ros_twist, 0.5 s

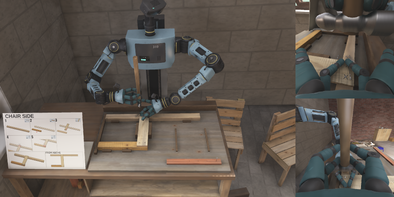R 449 -59 202, -5 100 0, 100 5 1, 16, tips 20 -15 130, 19 17 131, -19 17 131, -19 -17 131. L 457 -52 87, 18 -93 -31, -98 -18 0, 112, tips 18 91 117, 19 -91 117, -19 -8 131, -19 8 131. Base. Camera 1602 116 1083, -79 -8 -61, -6 100 -6

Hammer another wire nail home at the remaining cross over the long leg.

right_twist: {linear: {x: 0.000, y: 0.000, z: 0.000}, angular: {x: 0.00, y: 0.00, z: 0.00}}
right_gripper: {position: 0.001}
right_thumb: {thumb_x: 0.000, thumb_y: 0.000, thumb_z: 0.000}
right_index: {index_x: 0.000, index_y: 0.000, index_z: 0.000}
right_middle: {middle_x: 0.000, middle_y: 0.000, middle_z: 0.000}
right_ring: {ring_x: 0.000, ring_y: 0.000, ring_z: 0.000}
left_twist: {linear: {x: -0.006, y: 0.010, z: -0.004}, angular: {x: 0.00, y: 0.00, z: 0.00}}
left_gripper: {position: 0.112}
left_thumb: {thumb_x: 0.000, thumb_y: 0.000, thumb_z: 0.000}
left_index: {index_x: 0.000, index_y: 0.000, index_z: 0.000}
left_middle: {middle_x: 0.000, middle_y: 0.000, middle_z: 0.000}
left_ring: {ring_x: 0.000, ring_y: 0.000, ring_z: 0.000}
cmd_vel: {linear: {x: 0.000, y: 0.000}, angular: {z: 0.000}}
